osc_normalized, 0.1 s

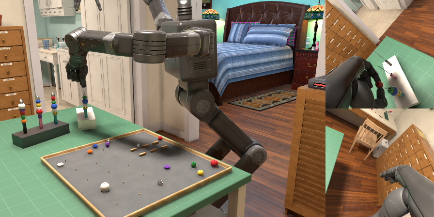R 417 -370 478, 0 0 -100, 100 0 0, 96, tips 15 -12 123, 21 106 124, 4 106 125, -13 107 122, -28 104 102. L 479 109 163, 0 0 -100, -13 99 0, 2, tips 17 -34 106, 18 -59 107, 7 -44 67, -10 -42 59, -21 -41 54. Base. Camera 479 1350 423, -24 -93 -28, -97 26 -1

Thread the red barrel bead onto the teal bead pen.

[0.000, 0.000, 0.000, 0.000, 0.000, 0.000, -1.00, 0.000, 0.000, 0.000, 0.000, 0.000, 0.000, 0.000, 0.000, 0.000, 0.000, 0.000, 0.000, 0.000, 0.000, 0.000, -0.001, -0.001, -0.012, 0.000, 0.000, 0.000, 1.00, 0.000, 0.000, 0.000, 0.000, 0.000, 0.000, 0.000, 0.000, 0.000, 0.001, 0.008, 0.006, -0.002, 0.007, 0.005, 0.000, 0.000, 0.000]
